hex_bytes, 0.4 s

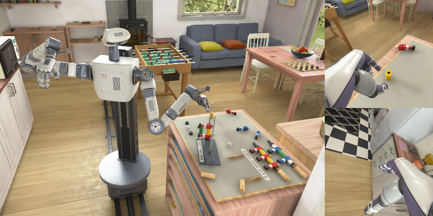R -630 576 1295, 0 100 0, -18 0 -98, 96, tips 15 -12 123, 21 106 124, 4 106 125, -13 107 122, -28 104 102. L 334 833 1475, 49 86 -14, -25 -1 -97, 23, tips 15 -21 125, 15 -73 125, 7 -44 74, -10 -40 66, -21 -39 60. Base. Camera 932, 1 49 87, 100 -2 0

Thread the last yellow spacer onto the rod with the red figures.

8008008008008008000008008008008008008008008008008008008008008008007C87029197CE81D834C42800800800800800800800800800800800800800800800800800800
